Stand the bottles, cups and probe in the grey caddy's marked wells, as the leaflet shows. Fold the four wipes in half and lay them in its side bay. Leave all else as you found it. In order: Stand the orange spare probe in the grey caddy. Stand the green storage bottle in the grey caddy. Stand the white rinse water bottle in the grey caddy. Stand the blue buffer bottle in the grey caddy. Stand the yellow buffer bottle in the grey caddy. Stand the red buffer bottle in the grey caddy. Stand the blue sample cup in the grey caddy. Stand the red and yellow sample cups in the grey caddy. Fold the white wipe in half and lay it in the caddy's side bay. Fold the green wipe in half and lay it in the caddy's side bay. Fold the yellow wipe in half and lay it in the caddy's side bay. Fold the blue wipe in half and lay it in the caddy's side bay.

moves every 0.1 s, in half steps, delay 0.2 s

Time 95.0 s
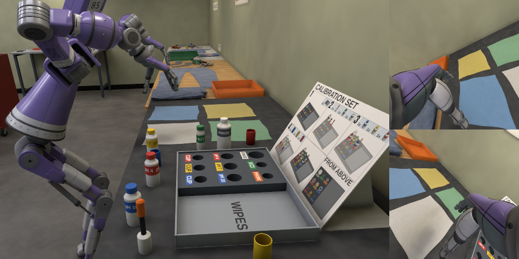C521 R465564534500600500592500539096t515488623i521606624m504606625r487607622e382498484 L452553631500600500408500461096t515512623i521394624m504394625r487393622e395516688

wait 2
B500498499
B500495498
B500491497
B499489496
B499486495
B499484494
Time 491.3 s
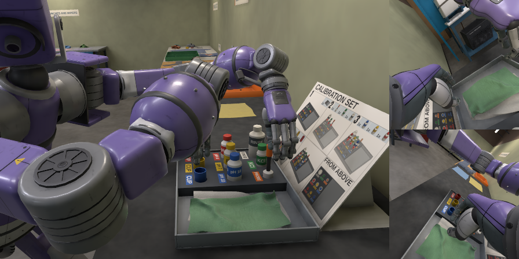C521 R499575405500600500494500600016t515531624i521563625m504562625r487562622e467545320 L546575415500600501494499600040t515466624i521409627m504413627r488409623e494545484

hold
hold
hold
Rt500503500i500509500m500509500r500508500
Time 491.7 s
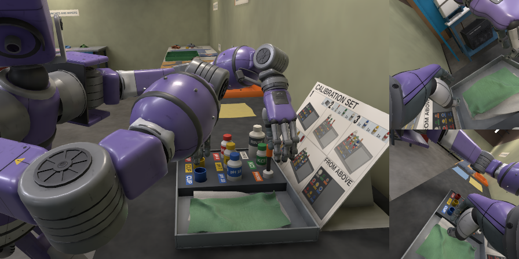C521 R499575405500600500494500600016t515531624i521563625m504562625r487562622e467545320 L546575415500600501494499600050t515466624i521400625m504401625r488400622e494545484

Ri500513501m500511500r501512500
Ri499518502m501515503r501518503
Ri500518501m500516503r501518502
Ri500518499m500516501r500518501
Ri501515499m500513499r500515498
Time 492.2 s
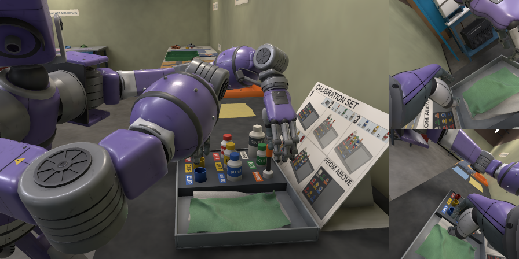C521 R499575405500600500494500600026t516534624i521576626m504573626r488574623e467545320 L546575415500600501494499600051t515466624i521400625m504401625r488400622e494545484

Ri500510499m500513498r499514497
Ri500506500m500512498
Ri500504500
hold
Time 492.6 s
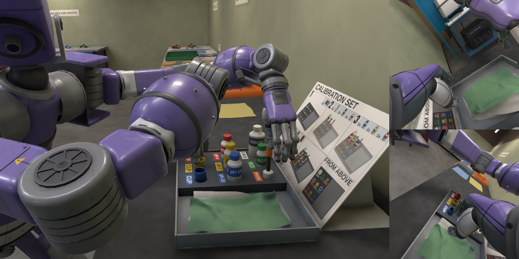C521 R499575405500600500494500600045t515534624i521596626m504592627r488595623e467545320 L546575415500600501494499600051t515466624i521400625m504401625r488400622e494545484

Rm500501500
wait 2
B500501500
B499503500
B498504500
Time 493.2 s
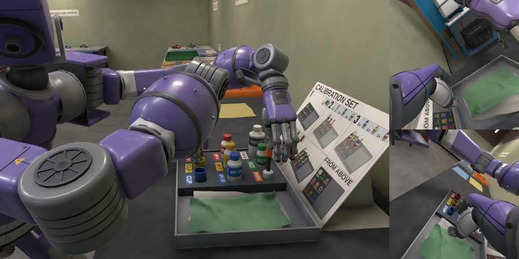C521 R499575405500600500494500600051t515534624i521600626m504600625r487600621e467545320 L546575415500600501494499600051t515466624i521400625m504401625r488400622e494545484

B498506500
B498508500
B497510500
B496512500
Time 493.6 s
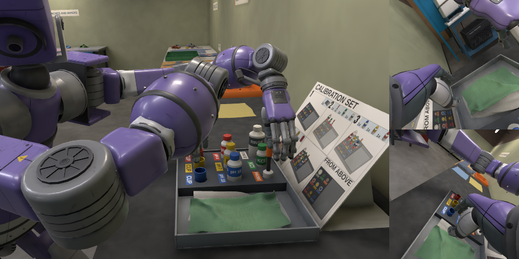C521 R499575407500600500494500600051t515534624i521600626m504600625r487600621e467545322 L546575416500600501494499600051t515466624i521400625m504401625r488400622e494545486

B496514500
B495515500
B495517500
B494519500
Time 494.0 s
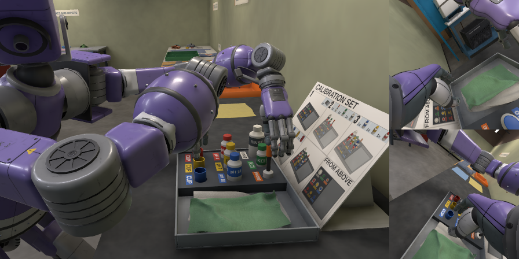C521 R499575413500600500494500600051t515534624i521600626m504600625r487600621e467545327 L546575422500600501494499600051t515466624i521400625m504401625r488400622e494545491

B493521500
L501500502 B493522500
B493523500
B492525500
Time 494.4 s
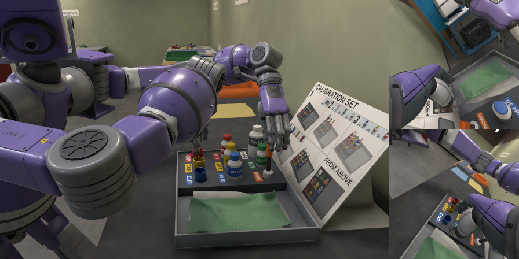C521 R499575421500600500494500600051t515534624i521600626m504600625r487600621e467545335 L547575430500600501494499600051t515466624i521400625m504400625r488400622e494545499

B491526500
B491528500
B491529500
B490531500
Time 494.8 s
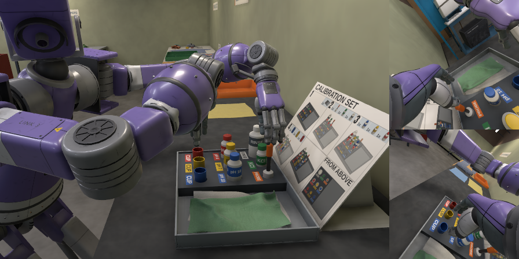C521 R499575432500600500494500600051t515534624i521600626m504600625r487600621e467545345 L547575441500600501494499600051t515466624i521400625m504400625r488400622e494545509

B490533500
B489534500
B489535500
B489535500
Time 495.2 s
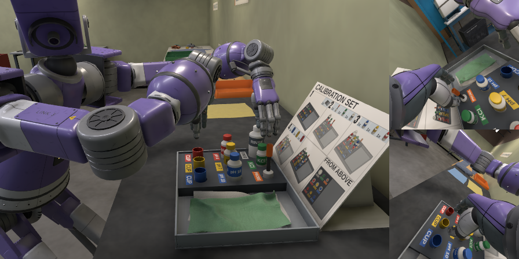C521 R500575443500600500494500600051t515534624i521600626m504600625r487600621e467545358 L547575453500600501494499600051t515466624i521400625m504400625r488400622e494545522

B489536500
B488537500
B487539500
B487540500
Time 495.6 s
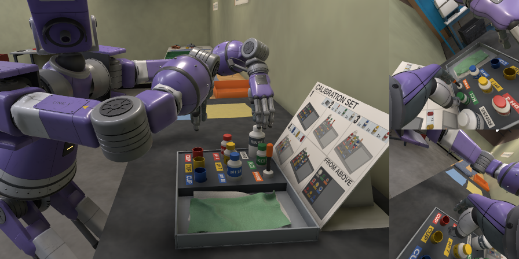C521 R500575460500600500494500600051t515534624i521600626m504600625r487600621e467545374 L547575470500600501494499600051t515466624i521400625m504400625r488400622e494545537

B487541500
B487541500
B487542500
B486543500
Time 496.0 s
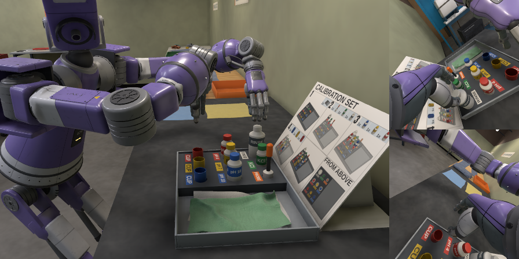C521 R500575478500600500494500600051t515534624i521600626m504600625r487600621e467545391 L547575487500600501494499600051t515466624i521400625m504400625r488400622e494545554

B486543500
B486543500
B486543500
B486543500
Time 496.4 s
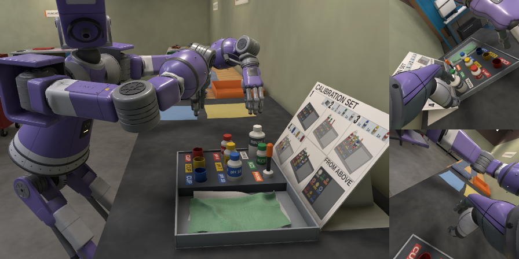C521 R500575496500600500494500600051t515534624i521600626m504600625r487600621e467545409 L547575505500600501494499600051t515466624i521400625m504400625r488400622e494545572

B486544500
B487544500
B486544500
B486543500
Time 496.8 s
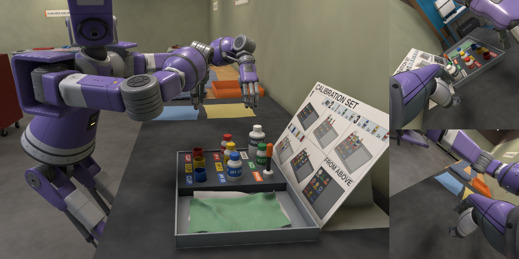C521 R500575515500600500494500600051t515534624i521600626m504600625r487600621e467545427 L547575524500600501494499600051t515466624i521400625m504400625r488400622e494545591

B486543500
B487543500
B487543500
B486543500
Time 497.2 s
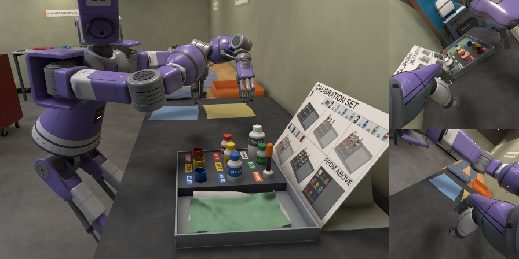C521 R500575533500600500494500600051t515534624i521600626m504600625r487600621e467545446 L547575543500600501494499600051t515466624i521400625m504400625r488400622e494545610

B486542500
B487541500
B487541500
B487540500
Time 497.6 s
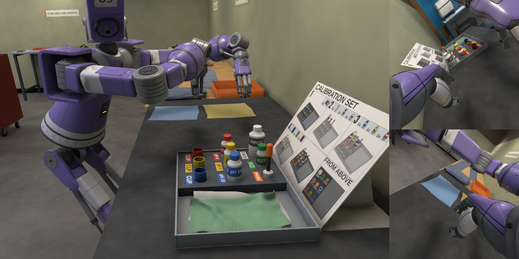C521 R500575552500600500494500600051t515534624i521600626m504600625r487600621e467545465 L547575561500600501494499600051t515466624i521400625m504400625r488400622e495545628

B487539500
B488538500
B488537501
B489536500
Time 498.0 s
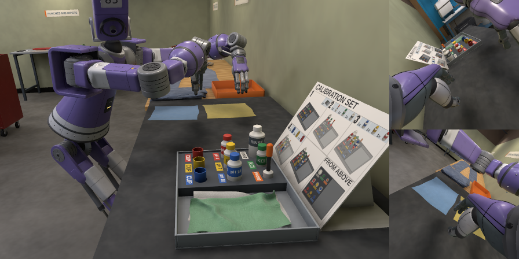C521 R500575569500600500494500600051t515534624i521600626m504600625r487600621e468545482 L547575579500600501494499600051t515466624i521400625m504400625r488400622e495545646

B489535500
B489534500
B489534500
B490532500
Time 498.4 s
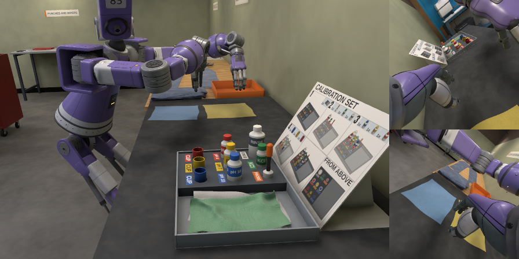C521 R500575584500600500494500600051t515534624i521600626m504600625r487600621e468545498 L547575594500600501494499600051t515466624i521400625m504400625r488400622e495545661

B491530500
B491529500
B491528500
B491527500
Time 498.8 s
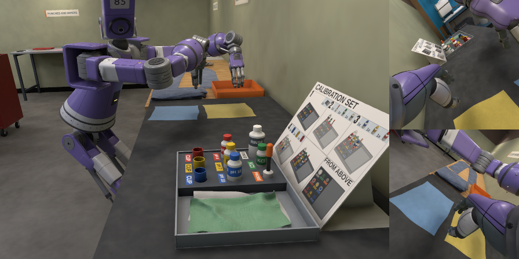C521 R500575597500600500494500600051t515534624i521600626m504600625r487600621e468545512 L547575606500600501494499600051t515466624i521400625m504400625r488400622e495545675

B492525500
B493523500
R500500497 B493521500
B494519500
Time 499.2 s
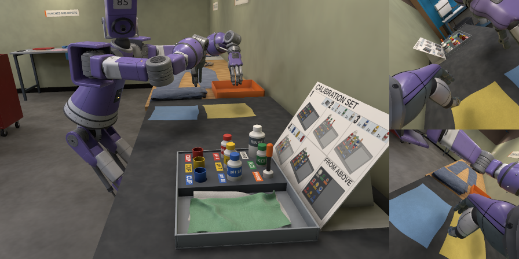C521 R500575609500600500494500600051t515534624i521600626m504600625r487600621e468545523 L547575618500600501494499600051t515466624i521400625m504400625r488400622e495545687

B494518500
B495517500
B495515500
B496513500
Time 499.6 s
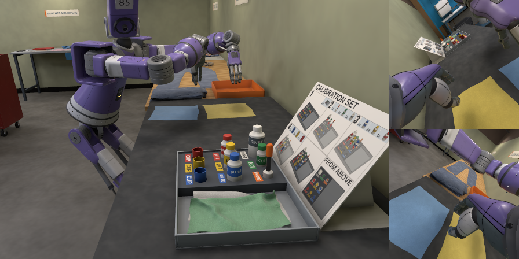C521 R500575618500600500494500600051t515534624i521600626m504600625r487600621e468545532 L547575627500600501494499600051t515466624i521400625m504400625r488400622e495545695

B496511500
B497509500
B498508500
B498506500
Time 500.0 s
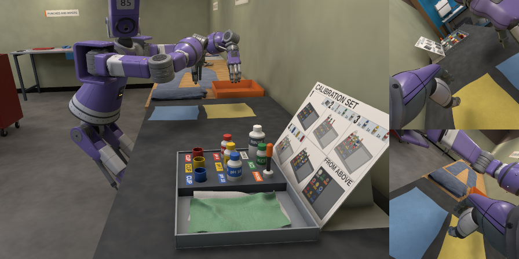C521 R500575623500600500494500600051t515534624i521600626m504600625r487600621e468545538 L547575633500600501494499600051t515466624i521400625m504400625r488400622e495545701

B499504500
hold
hold
R502502499 L502502499
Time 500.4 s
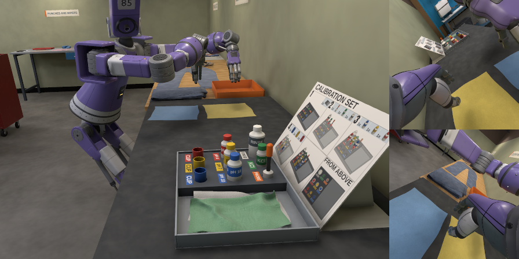C521 R500575625500600500494500600051t515534624i521600626m504600625r487600621e468545540 L548575635500600501494499600051t515466624i521400625m504400625r488400622e495545704

R503506500 L506506501
R507514502 L511514504
R515528504 L523526508
R524540505 L534538509
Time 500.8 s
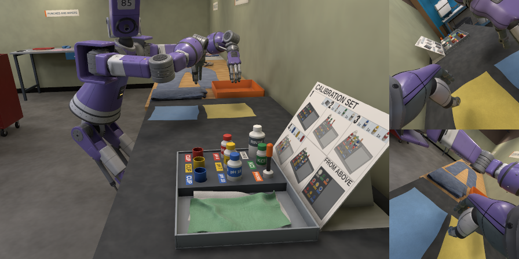C521 R501576625500600500494500600051t515534624i521600626m504600625r487600621e468545540 L548576635500600501494499600051t515466624i521400625m504400625r488400622e495545704

R529550506 L541546512
R531556505 L544550512
R531560505 L547554513
R532558506 L547552513
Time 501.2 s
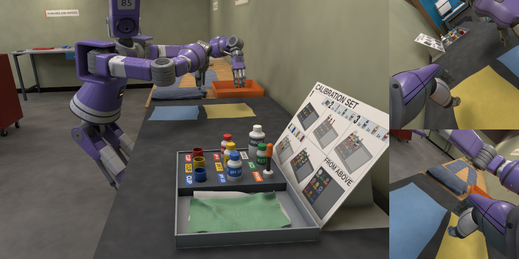C521 R506585626500600500494500600051t515534624i521600626m504600625r487600621e469549543 L555584637500600501494499600051t515466624i521400625m504400625r488400622e496548701

R532556506 L545552514
R529554506e505516521 L545550514
R521548505e503516518 L541548512
R515538504e501518514 L534544509
